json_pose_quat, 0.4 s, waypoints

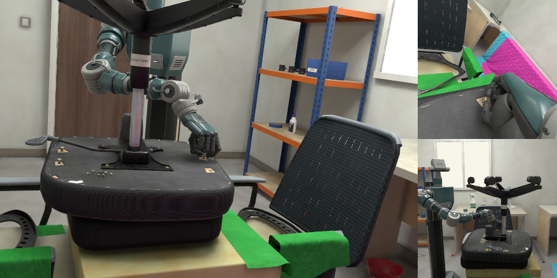R 377 410 820, 2 8 -100, 17 98 9, 6, tips 17 31 106, 21 58 108, 7 45 75, -10 41 66, -22 40 59. Camera 1526 888 1144, -91 -37 -21, -40 91 11
{"arm": {"position": [0.377, 0.410, 0.820], "rotation": [0.007, 0.086, 0.995, 0.043], "gripper": 0.006, "thumb": [0.017, 0.031, 0.106], "index": [0.021, 0.058, 0.108], "middle": [0.007, 0.045, 0.075], "ring": [-0.010, 0.041, 0.066], "little": [-0.022, 0.040, 0.059]}}

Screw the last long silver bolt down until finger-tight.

{"arm": {"gripper": 0.000, "thumb": [0.011, 0.036, 0.106], "index": [0.025, 0.051, 0.107], "ring": [-0.010, 0.041, 0.067], "little": [-0.021, 0.040, 0.059]}}
